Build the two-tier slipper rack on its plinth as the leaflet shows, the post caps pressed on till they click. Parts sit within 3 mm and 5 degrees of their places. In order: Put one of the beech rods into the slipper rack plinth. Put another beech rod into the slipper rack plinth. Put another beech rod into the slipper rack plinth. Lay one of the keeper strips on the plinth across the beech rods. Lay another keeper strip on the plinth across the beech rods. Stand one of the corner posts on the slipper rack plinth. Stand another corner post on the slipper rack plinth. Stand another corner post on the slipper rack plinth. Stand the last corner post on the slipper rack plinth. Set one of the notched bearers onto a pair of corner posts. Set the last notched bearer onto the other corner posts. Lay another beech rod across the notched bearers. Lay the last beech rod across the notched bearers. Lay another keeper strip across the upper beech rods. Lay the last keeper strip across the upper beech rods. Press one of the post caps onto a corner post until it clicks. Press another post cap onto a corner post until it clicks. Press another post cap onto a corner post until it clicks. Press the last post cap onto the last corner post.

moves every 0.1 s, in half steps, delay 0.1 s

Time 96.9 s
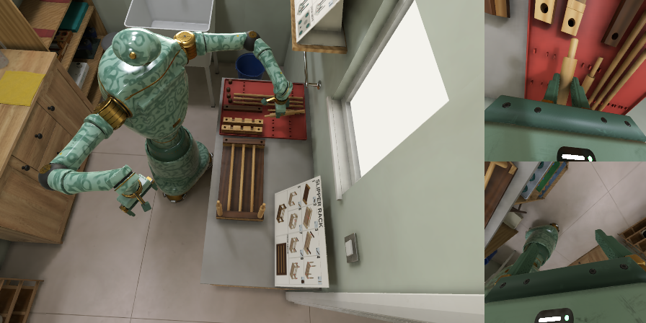C565 R412752325499600500444500417110e345721336 L552805462506600502498498600023e515738523

L482472464499492463500
L484474465501492465500
L482476466504492465500
L481478465504492465500
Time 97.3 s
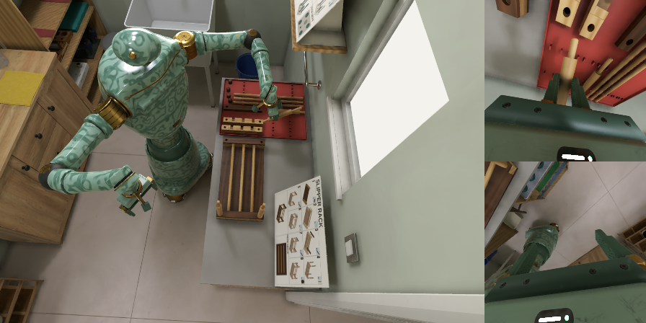C565 R412752325499600500444500417110e345721336 L549800455529596503493499600023e515735521

L481480465504490465500
L482480466504490465500
L481480465506492465500
L480482466506492465500
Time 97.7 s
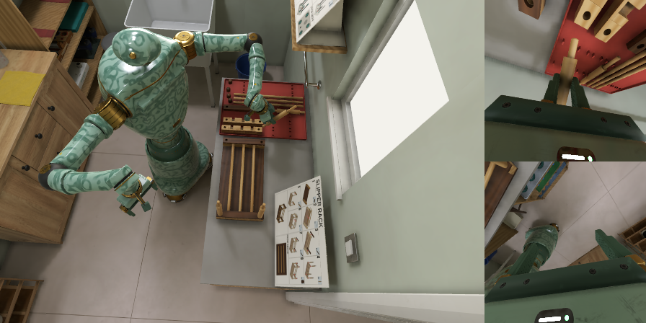C565 R412752325499600500444500417110e345721336 L545795447555583509485499599023e516732511

L480482466505492466500
L481484471505492469500e489480425
L485488478505494477500e489484442
L490490485504494484500
